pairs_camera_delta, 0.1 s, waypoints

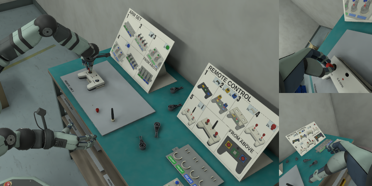R -199 133 1113, 42 -23 88, 85 43 -29, 81, tips 13 -10 103, 18 89 104, 3 90 105, -11 90 102. L -267 -132 1718, -2 75 66, 48 59 -65, 10, tips 13 -29 105, 20 -52 106, 5 -51 105, -8 -34 52. Base. Camera 1099, 0 -75 -66

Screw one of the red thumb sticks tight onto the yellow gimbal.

R: position x=+0 y=+0 z=+0 | L: position x=-1 y=+0 z=+1 rotation rx=+0.0 ry=+15.4 rz=+13.6 grip=-10 thumb thumb_x=+0 thumb_y=-5 thumb_z=-1 index index_x=+0 index_y=+3 index_z=-1 middle middle_x=+0 middle_y=+1 middle_z=+0 ring ring_x=+0 ring_y=+0 ring_z=+1 | base forward=+0 left=+0 turn_left=+0.0
